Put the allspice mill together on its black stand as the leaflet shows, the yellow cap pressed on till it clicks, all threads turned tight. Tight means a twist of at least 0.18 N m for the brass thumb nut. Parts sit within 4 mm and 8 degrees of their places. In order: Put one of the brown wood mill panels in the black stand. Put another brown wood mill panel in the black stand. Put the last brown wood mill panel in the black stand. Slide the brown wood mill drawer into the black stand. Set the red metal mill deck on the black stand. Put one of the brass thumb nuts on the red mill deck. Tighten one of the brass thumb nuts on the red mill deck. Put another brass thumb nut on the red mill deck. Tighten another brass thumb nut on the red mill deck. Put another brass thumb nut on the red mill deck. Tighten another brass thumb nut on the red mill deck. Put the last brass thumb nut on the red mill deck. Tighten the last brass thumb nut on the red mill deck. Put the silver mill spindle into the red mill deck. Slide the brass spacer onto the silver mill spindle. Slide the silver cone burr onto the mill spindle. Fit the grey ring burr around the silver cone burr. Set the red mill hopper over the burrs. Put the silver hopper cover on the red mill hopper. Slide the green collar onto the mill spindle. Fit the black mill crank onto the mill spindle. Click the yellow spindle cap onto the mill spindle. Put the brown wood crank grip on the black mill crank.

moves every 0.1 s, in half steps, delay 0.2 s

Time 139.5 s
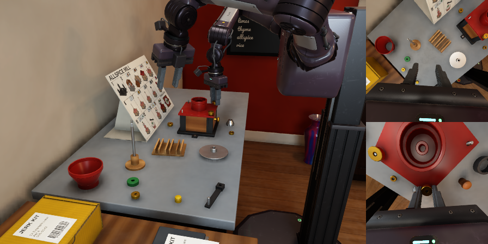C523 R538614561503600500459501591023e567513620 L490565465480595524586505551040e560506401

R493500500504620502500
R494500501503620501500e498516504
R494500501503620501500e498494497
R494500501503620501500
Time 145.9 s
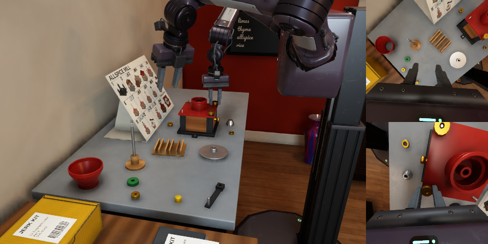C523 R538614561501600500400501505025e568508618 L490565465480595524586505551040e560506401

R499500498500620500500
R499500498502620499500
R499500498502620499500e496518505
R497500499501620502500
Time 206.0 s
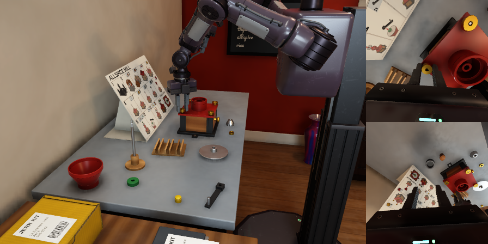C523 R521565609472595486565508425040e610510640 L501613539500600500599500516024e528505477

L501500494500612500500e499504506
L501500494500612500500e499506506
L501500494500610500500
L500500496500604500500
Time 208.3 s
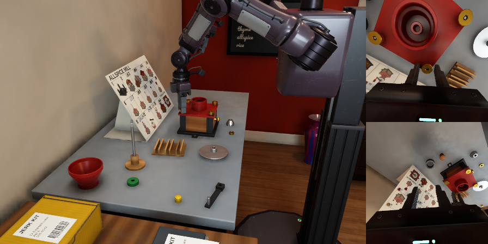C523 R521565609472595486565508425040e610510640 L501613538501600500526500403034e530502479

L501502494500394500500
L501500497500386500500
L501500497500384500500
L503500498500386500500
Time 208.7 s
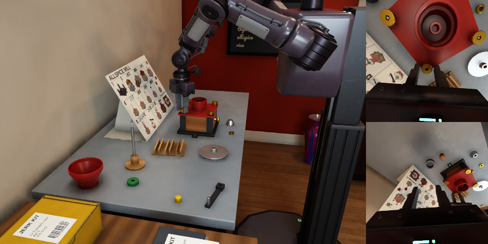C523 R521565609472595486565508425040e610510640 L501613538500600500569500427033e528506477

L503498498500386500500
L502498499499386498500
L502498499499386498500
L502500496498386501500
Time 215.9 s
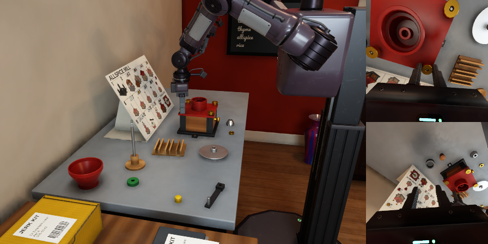C523 R521565609472595486565508425040e610510640 L501614539501600500502500400029e531501480

L503500498500498500500
L503500498500462500500
L502500496500414500500
L500498496500390500500
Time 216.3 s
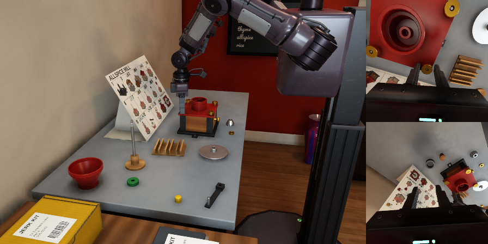C523 R521565609472595486565508425040e610510640 L502614539501600500513500401033e531502480

L500498496500384500500
L501500497498384501500
L503500498498384501500
L503498498498384501500
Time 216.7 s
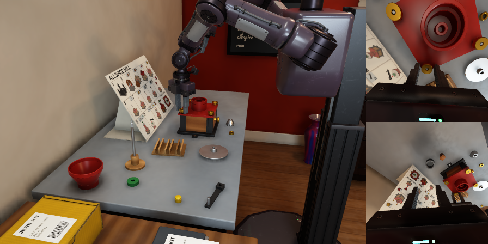C523 R521565609472595486565508425040e610510640 L501614538501600500577500437033e527507476

L502498499500384500500
L502498499500384500500
L501498497500382500500
L502500496498384501500
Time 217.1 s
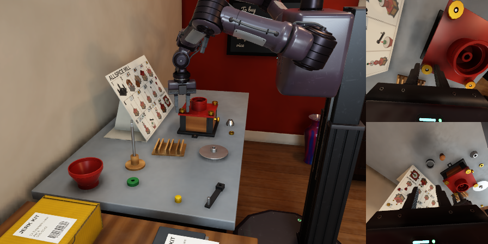C523 R521565609472595486565508425040e610510640 L501614538501600500598499519033e524514473

L502500496498384501500e498512504
L502498499500384500500e500502504
L502498499500382500500e501498506
L502500496500382500500e501498506
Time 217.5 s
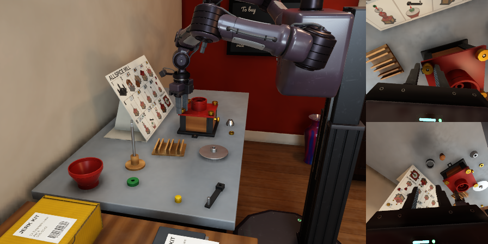C523 R521565609472595486565508425040e610510640 L501614538501600500547500588033e522520471

L503498498498384501500e500502504
L503498498498384501500e500502504
L502500499500384500500e499506506
L501498497500384500500e499504503
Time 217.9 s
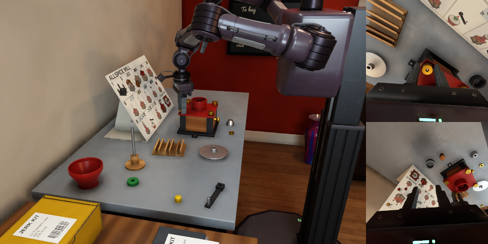C523 R521565609472595486565508425040e610510640 L501614538501600500452500587033e522519471

L502498496500382500500e500502504
L502498496500382500500e500502504
L501498497500384500500e500502504
L502500499500384500500e500504507
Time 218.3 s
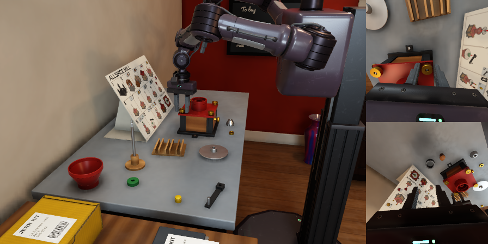C523 R521565609472595486565508425040e610510640 L501614538501600500404500528033e522520471

L502500499499382498500e500506507
L503498498499384498500e500502504
L502498496500386500467e499504503
L501498497500418500500
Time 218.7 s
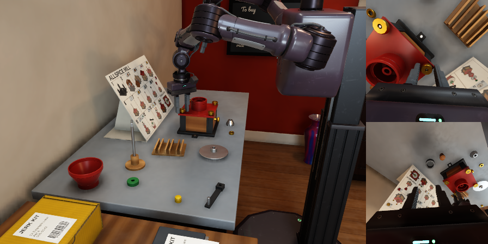C523 R521565609472595486565508425040e610510640 L501614538501600500424501435033e522520471

L501500497500464500500
hold
L502498496500502500500
L502498496500536500500
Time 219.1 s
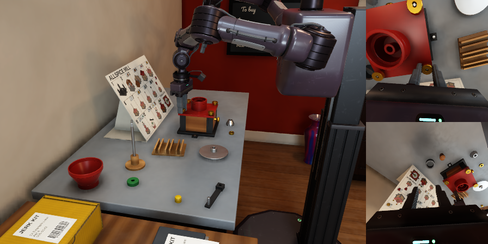C523 R521565609472595486565508425040e610510640 L501614539501600500453501412024e521521471

L502498496501584502500
L502498496501610502500e508474514
L502500496500616500500
L502500496500618500500e513470520
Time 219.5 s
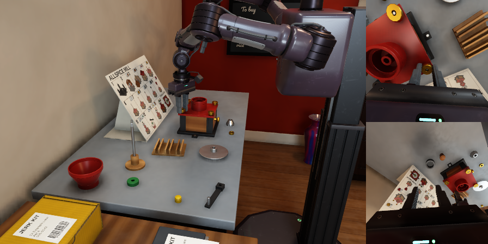C523 R521565609472595486565508425040e610510640 L501614539501600501415501447024e522518471

L502500496500618500500
L502500496500618500500e515468521
L502500496500616500500
L502500496500616500500
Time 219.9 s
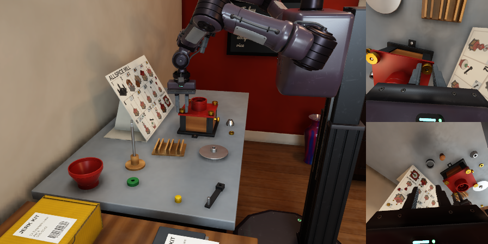C523 R521565609472595486565508425040e610510640 L501614539501600500402501522024e524512474

L501500494502618499500
L501500494503618501500e511484514
L501500494501616502500e505496509
L501500494501618502500e499506506
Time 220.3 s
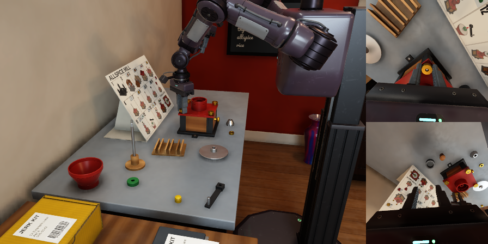C523 R521565609472595486565508425040e610510640 L501614539501600500466500594024e528505478

L501500494500618500500e497508502
L501500494500616500500e497508502
L501500494502616499500e497508502
L501500494502618499500e501502506
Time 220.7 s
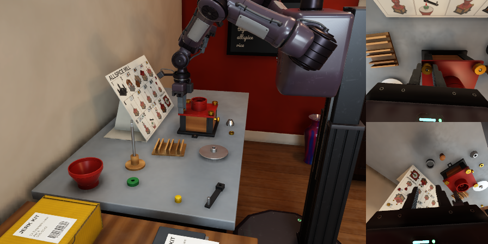C523 R521565609472595486565508425040e610510640 L501614539501600500551500586024e528505478

L500500496500618500500e501500506
L501500497501616502500e499504506
L501500497501616502500e497508502
L501500497501616502500e499504503
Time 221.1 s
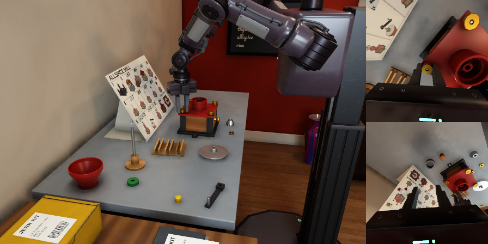C523 R521565609472595486565508425040e610510640 L501614538501600500599499514023e528505478

L501500497502618499500e500502504
L501500497502618499500e501500506
L502500496503616501500
L502500496501616502500
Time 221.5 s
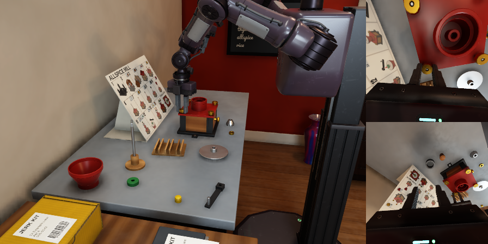C523 R521565609472595486565508425040e610510640 L501614538501600500580499441023e528505478

L502500496500616500500
L502500496500582500500
L502498496500534500500
L502498496500508500500
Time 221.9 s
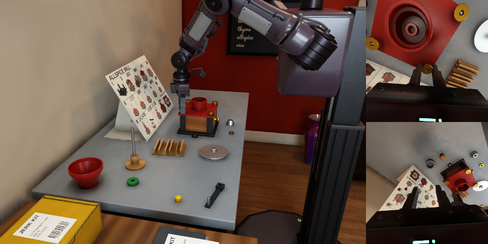C523 R521565609472595486565508425040e610510640 L501614539501600500509500400023e532500481

hold
L502498496500500500510
hold
hold
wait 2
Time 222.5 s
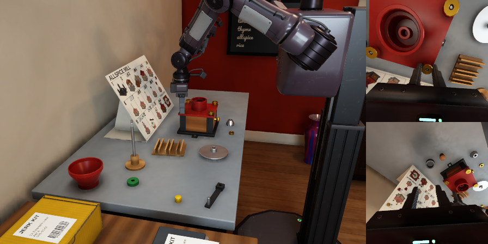C523 R521565609472595486565508425040e610510640 L501614539501600500500500400023e533499482

hold
L502498499500498500500
L502500499500466500500
L502500499500424500500
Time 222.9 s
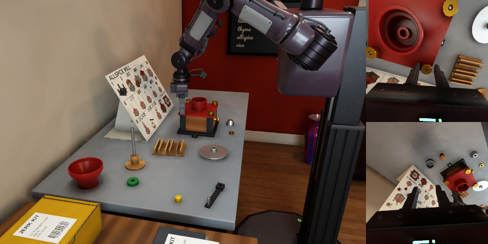C523 R521565608472595486565508425040e610510640 L501614538501600500501500400033e533499482

L501500497500400500500
L502498496500394500500e470546474
L503498498500392500500
L502498496500392500500
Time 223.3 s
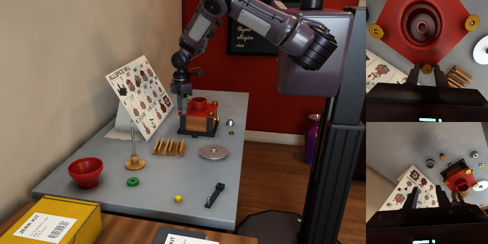C523 R521565609472595486565508425040e610510640 L501614538501600500555500417033e528506477

L503498498498394501500
L502498499498394501500
L502500499500394500500
L502500496500392500500
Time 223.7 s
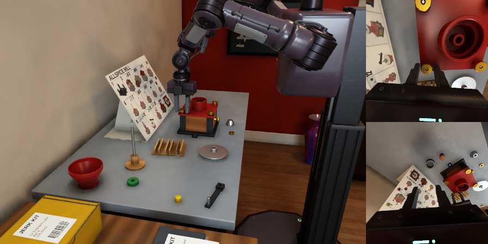C523 R521565609472595486565508425040e610510640 L502614538501600500596499473033e525511474

L502500496500392500500e493522497
L502498499498392501500
L503498498498394501500
L503500498500394500500e494518499
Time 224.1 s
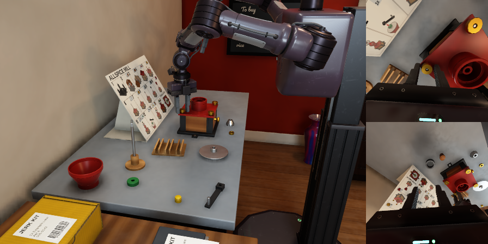C523 R521565609472595486565508425040e610510640 L502614538501600500586499552033e523517472

L502498496500392500500e499502503
L501498497500394500500e501498506
L503498498500394500500e501500506
L503498498498394501467e501498506
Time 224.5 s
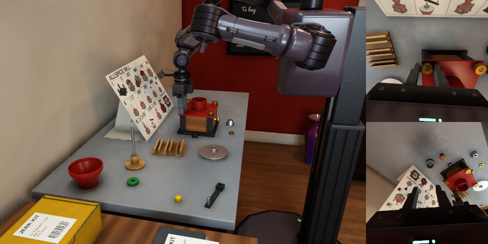C523 R521565609472595486565508425040e610510640 L502614538501600500521500598033e522520471

L503498498500424500500e502494508
L501500497500470500500
L501500497500494500500
hold
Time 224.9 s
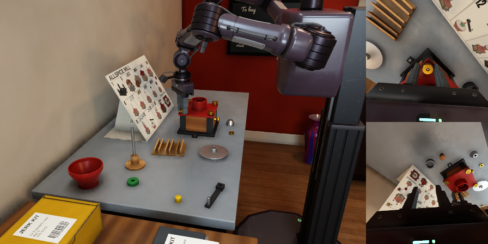C523 R521565609472595486565508425040e610510640 L502614538501600500450500586033e522519471

hold
L504498495500502500500
L504498495500532500500
L504498495500574500500
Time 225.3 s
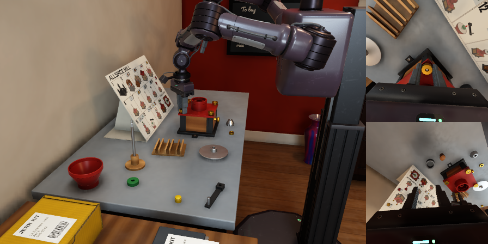C523 R521565609472595486565508425040e610510640 L501614539500600500449500586025e522519471

L504498495500578500500
L504498495500556500500
L504498495500540500500
L504498495500536500500
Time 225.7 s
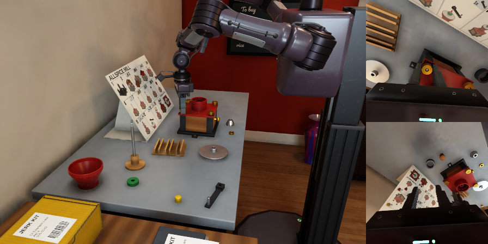C523 R521565609472595486565508425040e610510640 L502614539500600500491500600025e523516472

L504498495500536500500
L504498495500538500500
L504498495500558500500e508482509
L504498495500584500500
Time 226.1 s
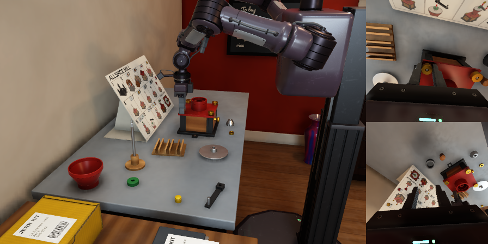C523 R521565609472595486565508425040e610510640 L502614539500600500517500598025e524514473

L504498495500600500500
L504498495502606499500
L504498495502606499500e517472520
L504498495500606500500e512482516
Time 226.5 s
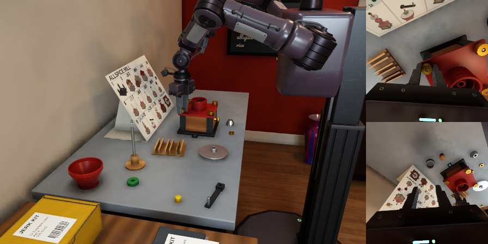C523 R521565609472595486565508425040e610510640 L501614538500600500572500569025e526510475

L504498495500592500500e504498510
L504498495500572500500e498506504
L504498495500552500500
L503498498500490500500e501502506
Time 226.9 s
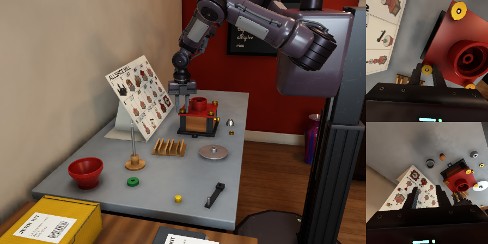C523 R521565609472595486565508425040e610510640 L501614538500600500600500500025e528506477

hold
hold
hold
hold
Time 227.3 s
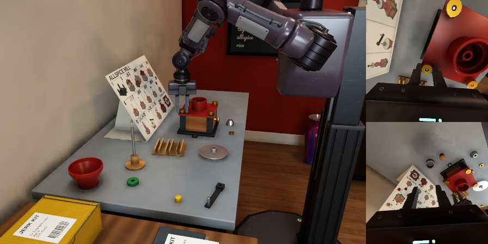C523 R521565609472595486565508425040e610510640 L501614538500600500600500504025e528506477

L503498498500500500515
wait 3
L501498497
hold
hold
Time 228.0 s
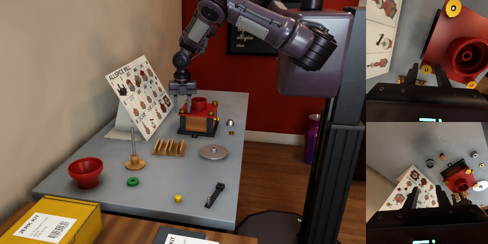C523 R521565609472595486565508425040e610510640 L502614538500600500600500504040e528506477

hold
hold
L503480498500500500486
L502460496
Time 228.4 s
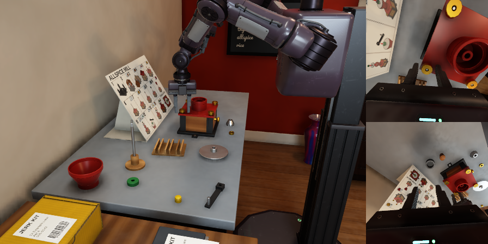C523 R521565609472595486565508425040e610510640 L501614538500600500600500504040e528506477

L498436492
L491422482500502500500
L478430460500506500500
L463448436500508500500
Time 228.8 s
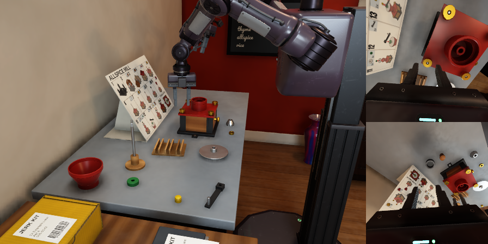C523 R521565609472595486565508425040e610510640 L501604538500600500600500504038e530501475

L450460418502508499500e499492444
L443464408502510499500e489508436
L441470405500512500500e487518440
L441474405498512501500e494512452
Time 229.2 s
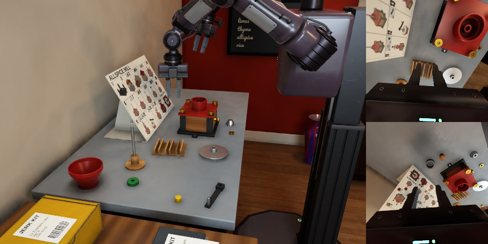C523 R521565609472595486565508425040e610510640 L490592521500600501600500497026e531496460

L441474405498512501500e496512460
L442472406500512500500e498510466
L443478404500512500500
L441480405500512500500
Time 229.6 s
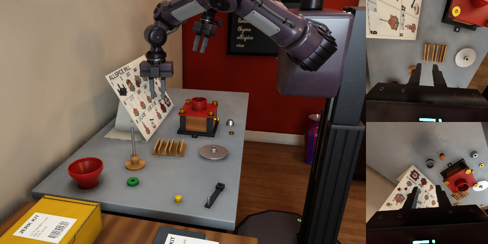C523 R521565609472595486565508425040e610510640 L478587503500600501599500489026e531497451

L445486411500510500500
L452490422498508501500
L461500433498508501500e487520501
L469510446498508501500e484526501
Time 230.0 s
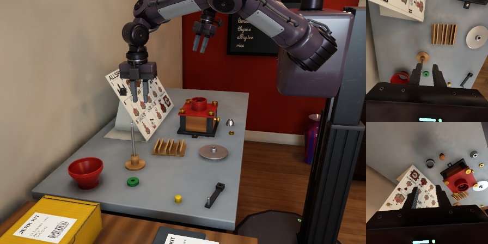C523 R521565608472595486565508425040e610510640 L464583481500600501598500480026e531498446

L481520465e488522503
L492522484
L500514493
hold
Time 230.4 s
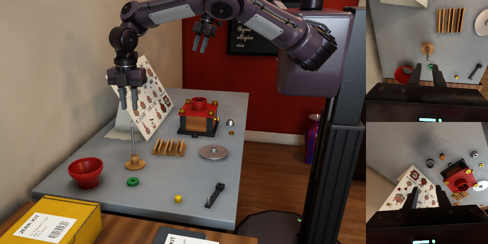C523 R521565608472595486565508425040e610510640 L459586473500600500597500477026e530501445

hold
hold
hold
hold
L504516500
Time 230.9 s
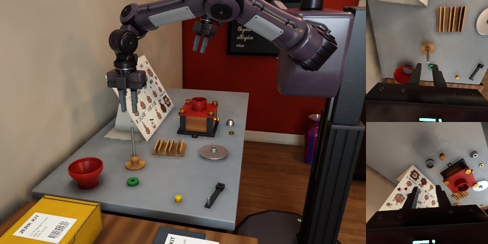C523 R521565608472595486565508425040e610510640 L459587473500600500597500477026e529502445

L509534499
L509546499e486534490
L504544500e486538492
L502536496e488528500
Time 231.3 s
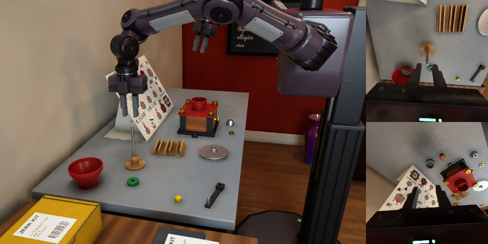C523 R521565609472595486565508425040e610510640 L460592473500600500597500477026e529504444

L502526499e493516504
L503512501
hold
hold
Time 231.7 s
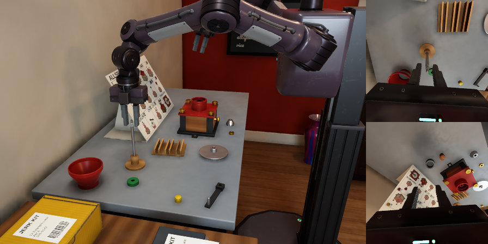C523 R521565608472595486565508425040e610510640 L460600473500600500597500477026e527509442

L503498498502502499474
hold
hold
hold
hold
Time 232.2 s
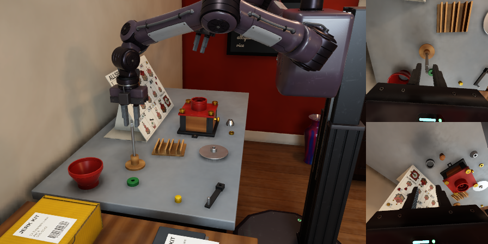C523 R521565608472595486565508425040e610510640 L460600473501600501597500476026e527509442

hold
hold
hold
hold
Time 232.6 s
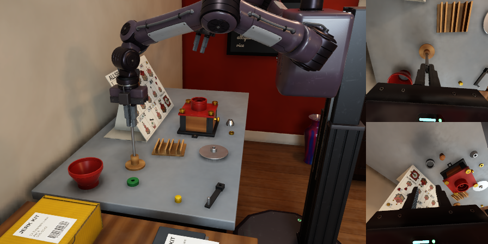C523 R521565608472595486565508425040e610510640 L460600473501600501597500476007e527509442

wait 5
L503480498
L503458498
L503432501
L504414500
L507404503
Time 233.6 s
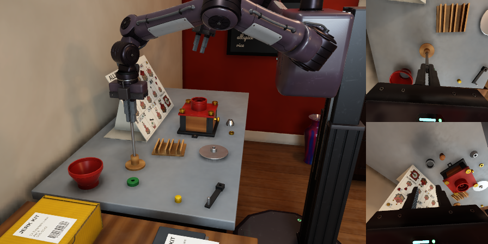C523 R521565608472595486565508425040e610510640 L460594473501600501597500476006e528507442

L511406510
L523416526e522454531
L538430542e527452528
L552446562e529456524
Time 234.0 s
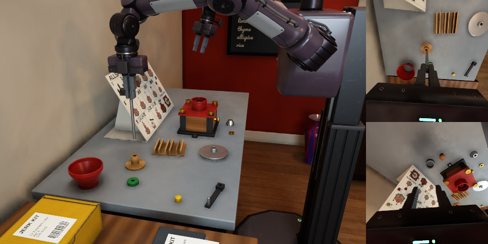C523 R521565608472595486565508425040e610510640 L462574475500600501597500476006e531498445

L564460578500498500500e524466520
L571472585
L573482589500500500500
L571492588e514482527
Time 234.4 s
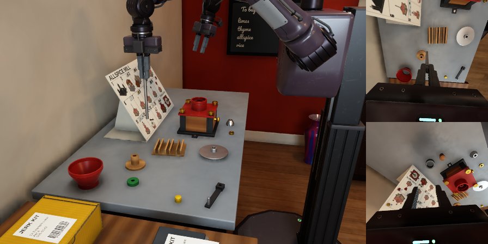C523 R521565609472595486565508425040e610510640 L475562493500600500597500477006e539487450

L572496590e513482532
L573496589
L573496589
L573498589e511490548
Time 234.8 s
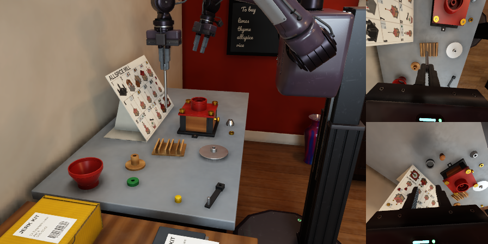C523 R521565609472595486565508425040e610510640 L491561513500600500597500477006e541483455

L573498589e515488554
L572500587e508496554
L569504585
L560508574
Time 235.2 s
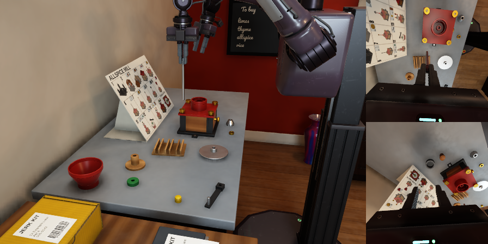C523 R521565609472595486565508425040e610510640 L507561533500600500597500477006e544481465

L550512558
L540524546
L531532535
L518534517
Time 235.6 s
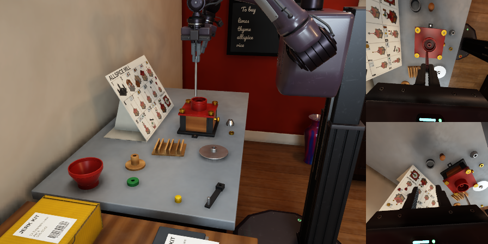C523 R521565609472595486565508425040e610510640 L518565548500600500597500477006e544483475

L507528503
L502514496
L501502494
hold
